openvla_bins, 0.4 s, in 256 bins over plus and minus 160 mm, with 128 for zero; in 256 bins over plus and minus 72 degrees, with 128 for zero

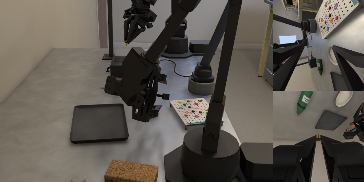R -31 -172 1057, -45 89 -12, 56 17 -81, 9. L 69 10 914, 44 4 89, -21 98 6, 63. Camera 479, 0 -91 -41

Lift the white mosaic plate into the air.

128 128 128 128 128 128 0 160 133 159 136 152 164 243
